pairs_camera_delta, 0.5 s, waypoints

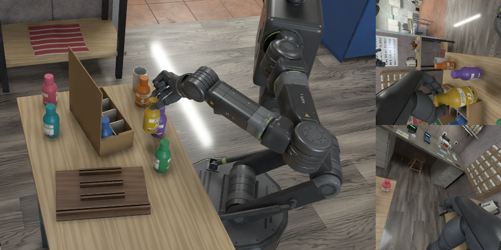R -172 -487 1562, -14 72 68, -98 -20 1, 96, tips 15 -12 123, 21 106 124, 4 106 125, -13 107 122, -28 104 102. L -94 -66 1432, -74 49 46, -6 64 -77, 21, tips 16 -28 124, 23 -64 125, 7 -64 125, -10 -41 58, -22 -41 52. Base. Camera 1117, 14 -72 -68

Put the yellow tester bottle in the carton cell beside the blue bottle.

R: position x=-2 y=+0 z=+0 rotation rx=+0.0 ry=+0.1 rz=-0.1 | L: position x=-103 y=-50 z=+5 rotation rx=-0.5 ry=-17.9 rz=-14.9 grip=-15 thumb thumb_x=+0 thumb_y=-16 thumb_z=-4 index index_x=-1 index_y=+6 index_z=-2 middle middle_x=+0 middle_y=+7 middle_z=-3 ring ring_x=+0 ring_y=-1 ring_z=-1 little little_x=+0 little_y=+0 little_z=-1 | base forward=+0 left=+0 turn_left=+0.0
